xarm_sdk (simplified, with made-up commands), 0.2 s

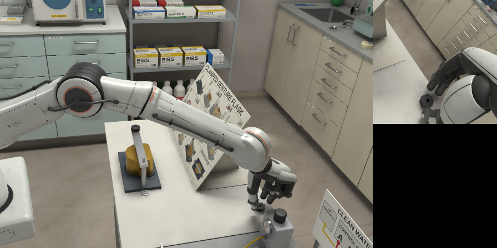R 818 -230 41, -1 -1 -100, 95 31 -1, 37, tips 21 37 177, 34 95 178, 9 96 178, -14 57 94, -30 55 85. Base. Camera 225 -909 824, 37 77 -52, 91 -40 6
arm.set_servo_cartesian([818.5, -229.5, 41.3, -179.5, 0.5, 107.9])
arm.set_gripper_position(232)
arm.move_thumb(20.9, 37.0, 176.6)
arm.move_index(33.9, 95.4, 177.7)
arm.move_middle(9.3, 95.8, 178.2)
arm.move_ring(-13.9, 57.1, 94.0)
arm.move_little(-30.0, 55.5, 84.7)
base.move(0.0, 0.0, 0.0)

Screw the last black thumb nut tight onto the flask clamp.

arm.set_servo_cartesian([818.7, -229.1, 36.2, -179.9, 0.2, 108.4])
arm.set_gripper_position(235)
arm.move_thumb(20.6, 37.0, 176.8)
arm.move_index(33.7, 96.2, 177.8)
arm.move_middle(9.3, 96.4, 178.1)
arm.move_ring(-13.9, 57.1, 94.1)
arm.move_little(-30.0, 56.0, 84.1)
base.move(0.1, 0.1, 0.0)
